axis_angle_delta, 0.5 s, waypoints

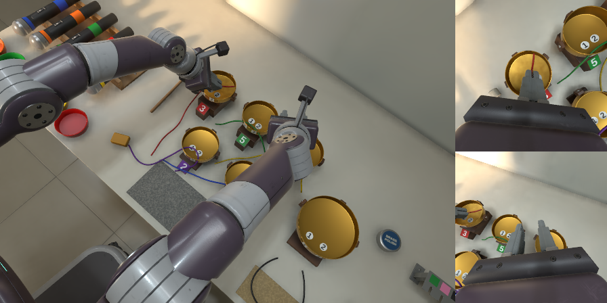R 785 -101 186, 71 32 -64, 55 -81 21, 30. L 759 128 99, 52 -18 -83, -60 -77 -21, 2. Camera 401 -199 749, 34 22 -91, 71 -69 10

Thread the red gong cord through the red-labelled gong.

right position: 0.0 0.0 0.0
left position: 2.1 -3.1 0.9; rotation: -0.16 -0.60 -0.79 13.2; gripper: 0.0
